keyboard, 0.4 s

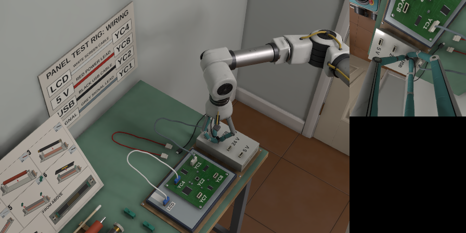R 146 1361 1022, 5 100 6, -79 0 61, 14, tips 0 -13 200, 15 -5 199, 3 11 198. Base. Camera 1437, 0 78 63, 100 0 0

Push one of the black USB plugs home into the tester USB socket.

> x12 thumb 0 6 0 index -9 26 6 middle -9 -11 1
